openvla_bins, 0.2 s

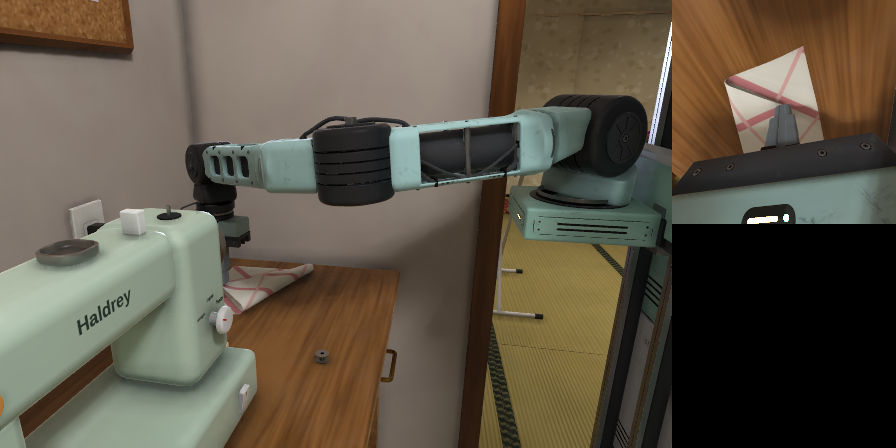R -221 103 893, 1 96 29, -95 -8 30, 0. Camera 400, 0 -96 -29

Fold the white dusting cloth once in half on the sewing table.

109 137 119 127 91 117 0
